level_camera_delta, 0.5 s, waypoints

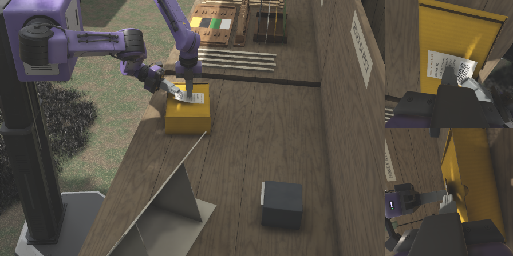R -62 909 1582, 85 28 -45, -31 95 1, 0. L -9 904 1563, 2 100 0, -100 2 1, 0. Base. Camera 1011, 0 56 83, 100 0 0

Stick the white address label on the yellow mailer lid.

R499502501500500500499 L516518499500500500500 B500500500
